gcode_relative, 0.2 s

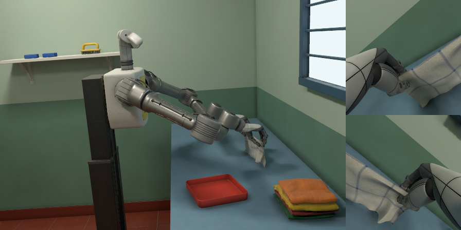R 706 -50 921, 34 5 -94, 92 16 35, 0, tips 18 46 133, 25 61 135, 6 61 134, -11 56 132. L 675 161 918, 34 5 -94, -93 -14 -35, 0, tips 18 -45 133, 25 -60 135, 6 -61 135, -11 -56 131. Base. Camera 312 -1725 1482, -2 98 -22, 100 1 -7

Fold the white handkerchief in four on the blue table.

T1 G91 G1 X-11.1 Y-1.8 Z-10.3
T2 G91 G1 X-11.5 Y-2.7 Z-10.6
